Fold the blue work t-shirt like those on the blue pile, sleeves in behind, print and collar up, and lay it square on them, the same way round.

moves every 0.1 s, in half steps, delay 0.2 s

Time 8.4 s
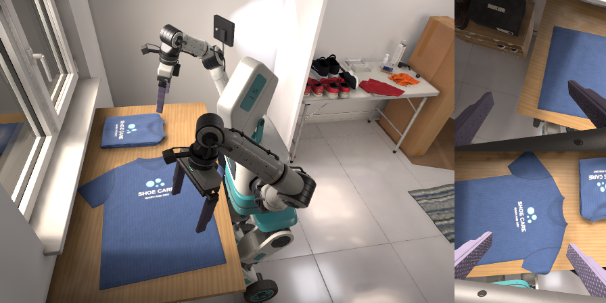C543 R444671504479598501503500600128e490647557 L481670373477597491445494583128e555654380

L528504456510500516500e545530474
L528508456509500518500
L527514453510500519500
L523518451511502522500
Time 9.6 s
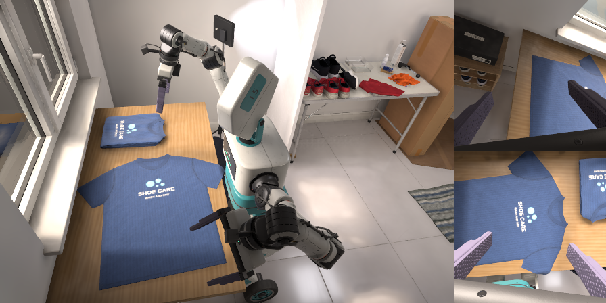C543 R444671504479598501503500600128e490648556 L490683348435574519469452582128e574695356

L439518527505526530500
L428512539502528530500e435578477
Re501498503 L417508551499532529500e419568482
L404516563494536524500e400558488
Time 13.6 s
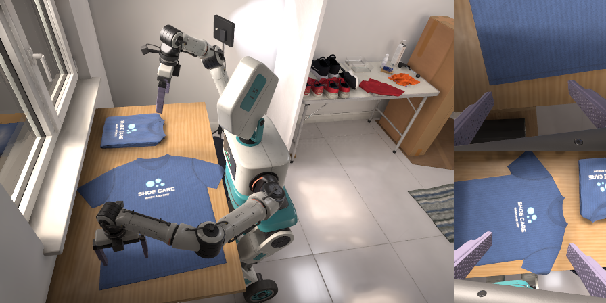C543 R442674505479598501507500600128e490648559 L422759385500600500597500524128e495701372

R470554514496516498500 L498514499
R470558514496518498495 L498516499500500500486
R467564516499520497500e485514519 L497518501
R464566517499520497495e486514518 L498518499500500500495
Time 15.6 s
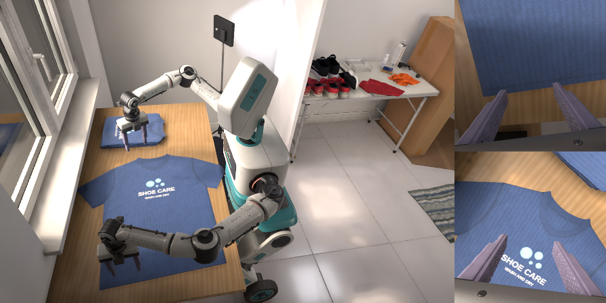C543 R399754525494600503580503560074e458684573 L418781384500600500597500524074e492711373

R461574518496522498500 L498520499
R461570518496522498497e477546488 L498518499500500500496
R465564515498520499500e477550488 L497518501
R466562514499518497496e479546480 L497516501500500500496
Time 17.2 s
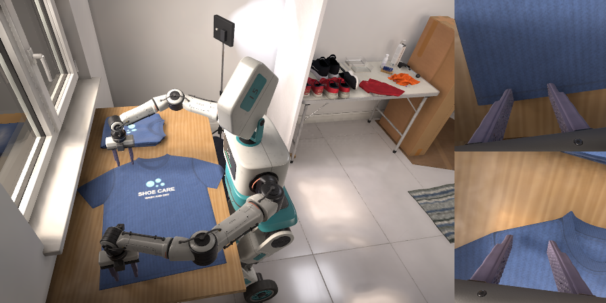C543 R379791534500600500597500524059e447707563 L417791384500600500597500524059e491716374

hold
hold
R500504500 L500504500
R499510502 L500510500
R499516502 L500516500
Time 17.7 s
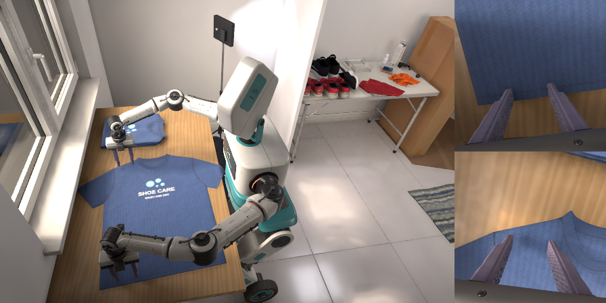C543 R380791534500600500597500524059e447707563 L417791384500600500597500524059e491716374

R500518500 L500518500
R500518500 L501518498
R500518500 L499516497
R500516500 L498514499e499498502
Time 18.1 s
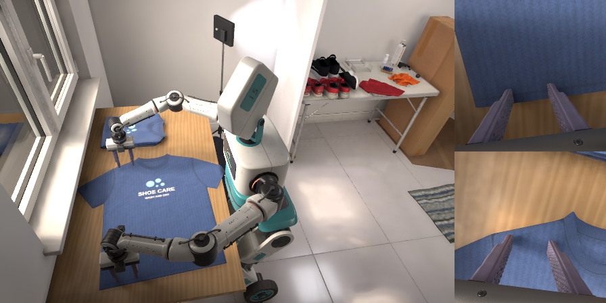C543 R380794534500600500597500524059e447709563 L417794384500600500597500524059e491718374

R498512499 L500512500
hold
R500506500 L500508500
hold
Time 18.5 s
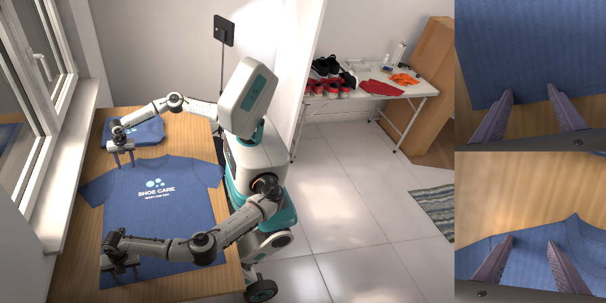C543 R379796534500600500597500524059e446711562 L417796383500600500597500524059e491718374

hold
R500506500500500500493 L500506500501500498493
hold
L500506500500500500500
R500506500500500500504 L500506500500500500504
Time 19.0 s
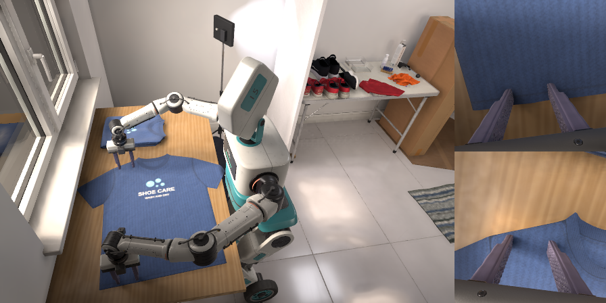C543 R379796534500600500597500524059e446710562 L417796383500600500597500524059e490718375

hold
hold
R500506500500500500494 L501506498500500500494
hold
hold
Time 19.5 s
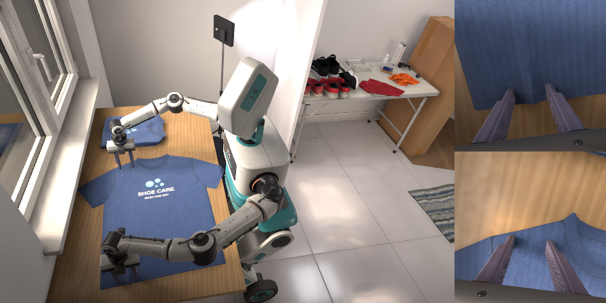C543 R379796534500600500597500524053e446710562 L417796384500600500597500524053e490718374

hold
hold
hold
R500506500500500500493 L502508501500500500494
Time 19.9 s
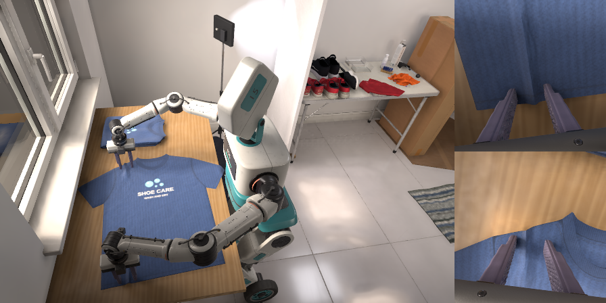C543 R380796534500600500597500524047e446710562 L417796384500600500597500524046e490718374

hold
hold
hold
R499506502500500500495 L500506500501500498493
hold
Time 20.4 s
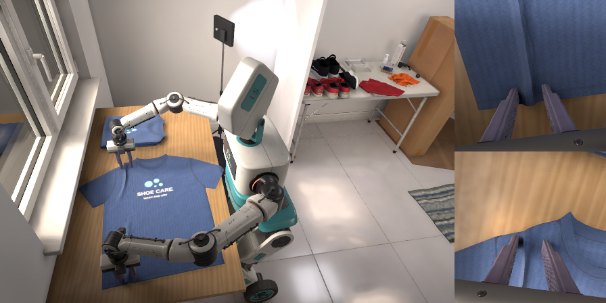C543 R380796534500600500597500524040e446710563 L417796384499600500597501524041e491718374

hold
hold
R499506502501500498493 L501506498500500500495
hold
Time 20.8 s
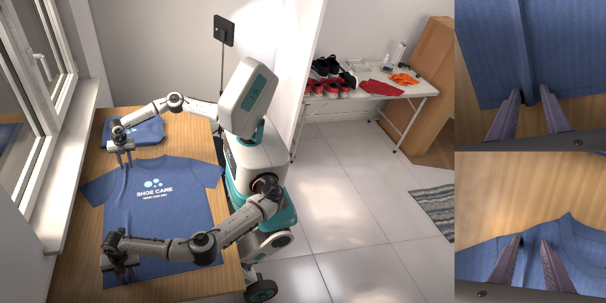C543 R380796534500600500597500524035e446710563 L417796384500600500597500524034e490718374

R500506500500500500500
hold
R500506500500500500494 L501508498498500499493
hold
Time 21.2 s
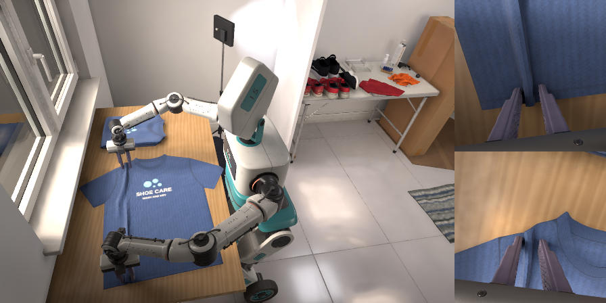C543 R379796534500600500597500524029e446711562 L417796384500600500597500524029e491718374

hold
hold
R500506500500500500494 L501506498501500498494
hold
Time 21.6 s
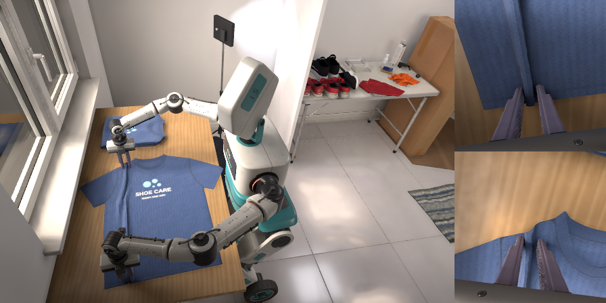C543 R379796534500600500597500524017e446711562 L417796384500600500597500524017e490718374

hold
hold
R500506500501500498493 L500508500500500500493
hold
hold
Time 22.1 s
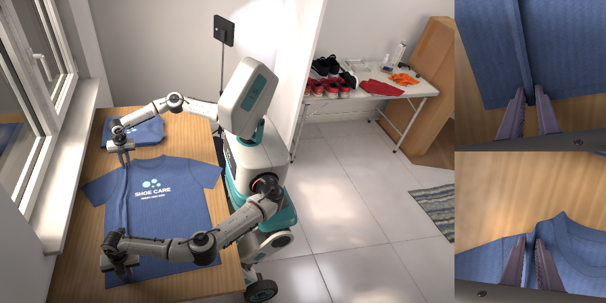C543 R379796534500600499597500524011e446711562 L417796384500600500597500524011e490718374

hold
R499506502500500500497 L503506499500500500496
R499508502500500500497
L500508500500500500503
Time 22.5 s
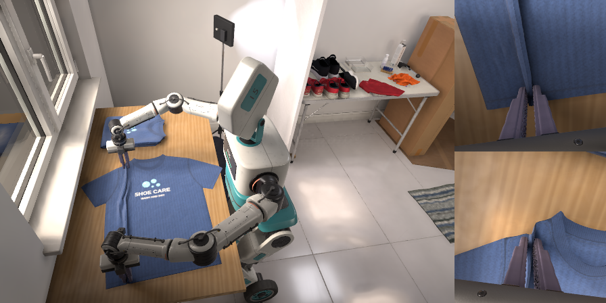C543 R379796534500600500597500524007e446711562 L417796384500600500597500524006e491718374

hold
L500506500501498498495
hold
hold
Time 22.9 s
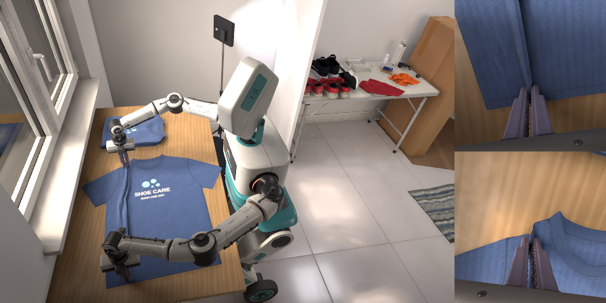C543 R379796534500600499597500524007e446711562 L417796384499600500597501524007e491718374

hold
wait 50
R501496503 L501496498
R501484503502500501500 L501484498
R501474503502500501495 L501474498
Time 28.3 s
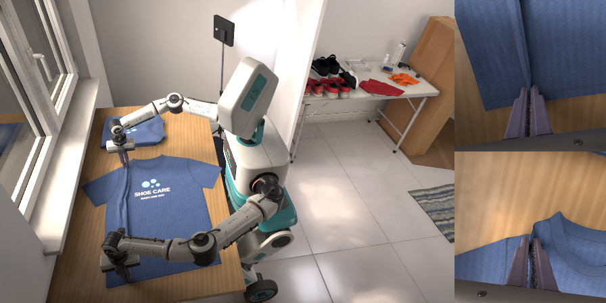C543 R379796534500600499597500524007e446711562 L417796384500600500597500524004e491718374

R501466503 L501468498498502499500
R499466502 L501464498
R499464502 L501462498
R499460502 L501462498
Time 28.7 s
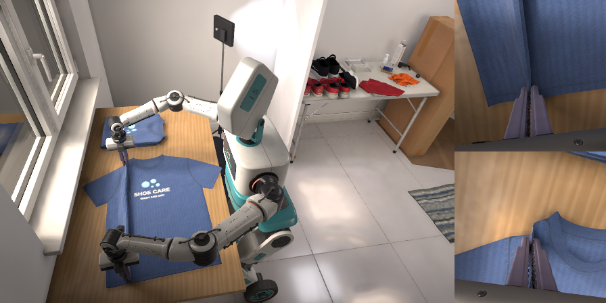C543 R380790534500600500597500524004e447707563 L417790383500600500597500524004e491715374

R499458502 L501460498
R497456501500502504500 L498456499498500504500
R496454500499502511500 L496454498497500510500
R494452499498500512500e516464526 L495452497498500512500e521472486
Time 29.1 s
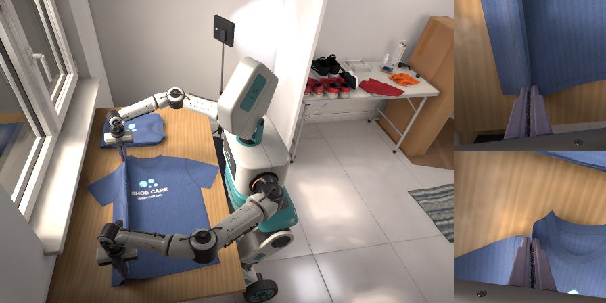C543 R379782534500600500597500524004e448703565 L417782383500600499597500524004e492711373

R494450499495500513500e516468526 L493450496498500512500
R492450498495500513500e517470524 L490450497495500513500
R490448497497500514500 L488448496495500513500
R488446496497500514500 L488446498497500514500
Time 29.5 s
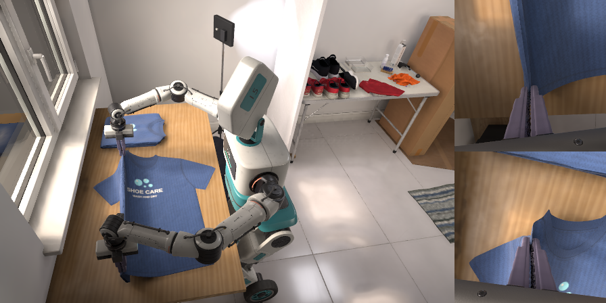C543 R378771534490599498597510523004e452696570 L416771382491600497597510524004e496706370

R486446497496500516500 L487446495496500516500
R484444496496500516500 L486444497496500516500
R486444497496500516500 L486444497496500516500
R486444497496500516500 L485444494496500516500
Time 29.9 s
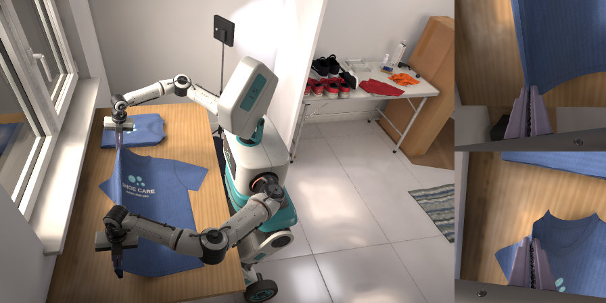C543 R375758533477597495595523523004e455691574 L412758382478597494595523523003e499702368

R484442496496500516500 L484444496496500516500
R484442496496500516500 L484442496495500518500e516476495
R483444498495500518500 L484444496495500518500
R482444495496500520500 L482444495494500520500
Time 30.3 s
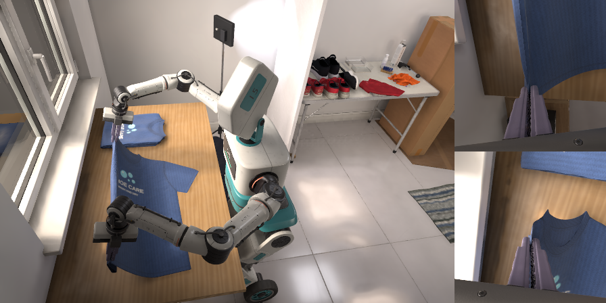C543 R372747533467594492592534522004e458687577 L409747381468594492592533522003e502698366

R480444494496500520500e519480512 L482444495494500520500
R482444495494500520500 L482444495494500520500
R481444497494500520500 L482444495494500520500
R480444496496500520500 L480446494496500520500
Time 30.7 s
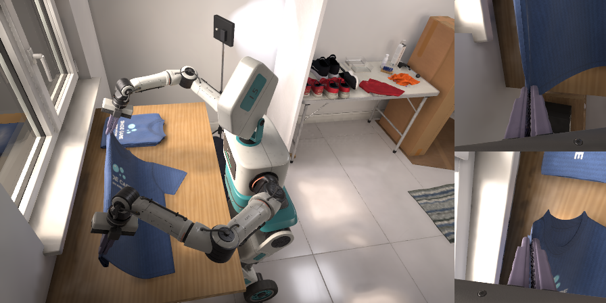C543 R368734532454588489586547521004e462683580 L406734380455588488586547521003e505694365

R480446494496500520500 L479446493496500520500
R480448496494500520500 L480448494495500518500
R481448497495500518500 L480448496495500518500e508484502
R481450497496500516500 L480450494495500518500
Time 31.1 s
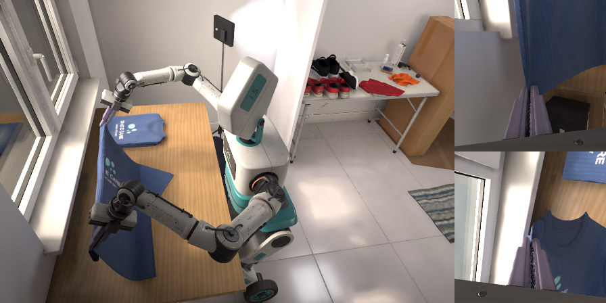C543 R364722530442580486578560519004e464682582 L401723379442580485578560519003e507693365

R480452494495500518500 L482452495495500518500
R480454494497500519500 L482454495495500518500
R481456497496500516500 L482456495496500516500
R484458496497500514500e505488498 L482458495497500514500
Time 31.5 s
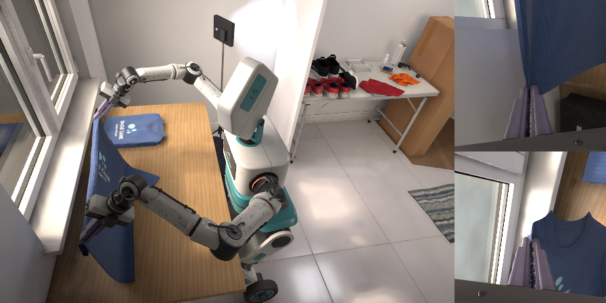C543 R360712530432571484570570517004e466680583 L397712378432572483570570517003e509690365

R482462495497500514500 L482460495495500513500
R484464496497500514500 L485464494495500513500
R486466497496500512500 L486466497498500512500
R488468498497500510500 L488470496498500512500
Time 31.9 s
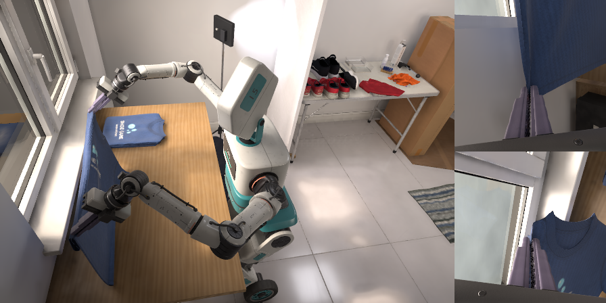C543 R356703529425564482562577515004e467679582 L393703377425564481562577515003e509689365

R489474499499500511500 L490474497497500510500
R494486499 L493484496497498505500
R497496501
hold
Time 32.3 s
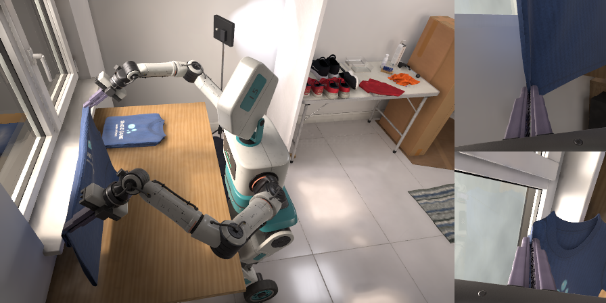C543 R353697528420557481556582514004e467678582 L391697376421558480556582513003e508689366

R500500500
hold
hold
hold
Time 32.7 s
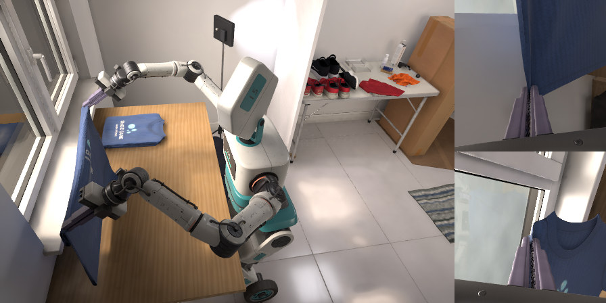C543 R353697528420557481556582514004e467678582 L391697376421558480556582513003e508688366

hold
hold
hold
hold
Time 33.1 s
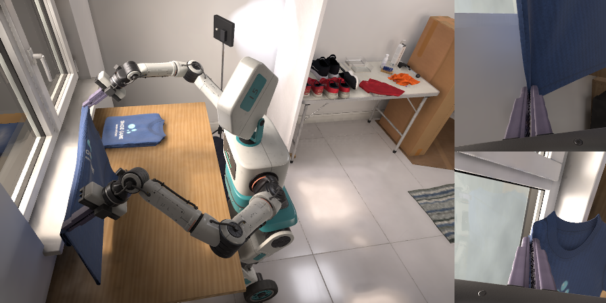C543 R353697528420557481556582514004e467678582 L391697376421558480556582513003e508688366

hold
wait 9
R500496500 L500498500
R500488500e501486498 L500488500e503484499
R500474500e500472500 L500474500e504470500
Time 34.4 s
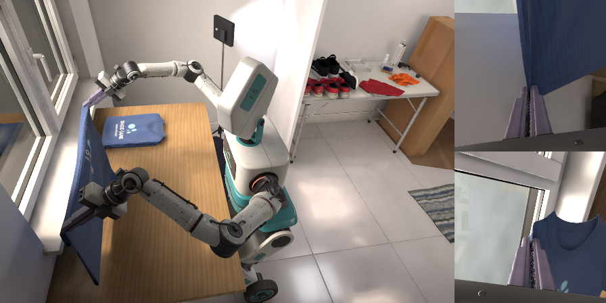C543 R353697528420557481556582514004e467678582 L391697376421558480556582513003e508688366

R502460501e500462500 L502460501e503460499
R501450503e499456497 L502450501e499456502
R500448500e500454496 L500448500e499456502
R500454500e499458497 L500454500e500458500
